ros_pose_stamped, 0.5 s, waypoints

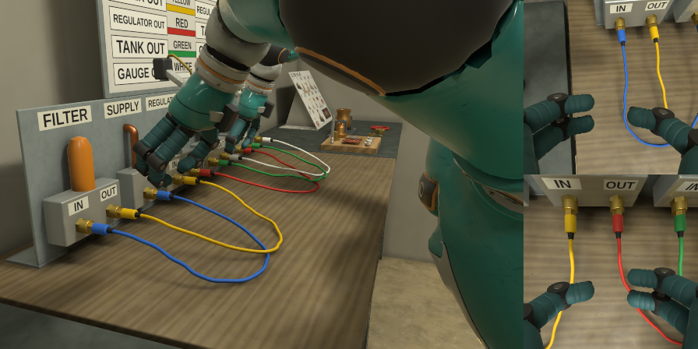R 567 -162 128, 38 -10 -92, 1 -99 11, 30, tips 0 -24 130, 12 23 130, -12 23 130. L 493 237 176, 52 -8 -85, -16 -99 0, 30, tips 0 24 129, 12 -23 130, -12 -23 131. Base. Camera 203 708 325, 31 -91 -26, -94 -33 1
right_pose: {position: {x: 0.5667, y: -0.1624, z: 0.1277}, orientation: {x: 0.980, y: 0.016, z: 0.193, w: 0.052}}
right_gripper: {position: 0.0301}
right_thumb: {thumb_x: 0.0000, thumb_y: -0.0241, thumb_z: 0.1296}
right_index: {index_x: 0.0115, index_y: 0.0233, index_z: 0.1304}
right_middle: {middle_x: -0.0115, middle_y: 0.0229, middle_z: 0.1302}
left_pose: {position: {x: 0.4931, y: 0.2371, z: 0.1762}, orientation: {x: 0.959, y: -0.078, z: 0.271, w: 0.020}}
left_gripper: {position: 0.0301}
left_thumb: {thumb_x: 0.0000, thumb_y: 0.0241, thumb_z: 0.1295}
left_index: {index_x: 0.0115, index_y: -0.0230, index_z: 0.1305}
left_middle: {middle_x: -0.0115, middle_y: -0.0231, middle_z: 0.1307}
base: {forward: 0.0000, left: 0.0000, turn_left: 0.000}

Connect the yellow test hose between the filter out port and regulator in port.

right_pose: {position: {x: 0.5049, y: -0.2221, z: 0.1717}, orientation: {x: 0.961, y: 0.074, z: 0.265, w: -0.015}}
right_gripper: {position: 0.0308}
right_thumb: {thumb_x: 0.0000, thumb_y: -0.0245, thumb_z: 0.1294}
right_index: {index_x: 0.0115, index_y: 0.0240, index_z: 0.1304}
right_middle: {middle_x: -0.0115, middle_y: 0.0231, middle_z: 0.1300}
left_pose: {position: {x: 0.4929, y: 0.2368, z: 0.1768}, orientation: {x: 0.959, y: -0.078, z: 0.270, w: 0.020}}
left_gripper: {position: 0.0299}
left_thumb: {thumb_x: 0.0000, thumb_y: 0.0243, thumb_z: 0.1302}
left_index: {index_x: 0.0115, index_y: -0.0234, index_z: 0.1304}
left_middle: {middle_x: -0.0115, middle_y: -0.0232, middle_z: 0.1306}
base: {forward: -0.0004, left: -0.0001, turn_left: 0.000}
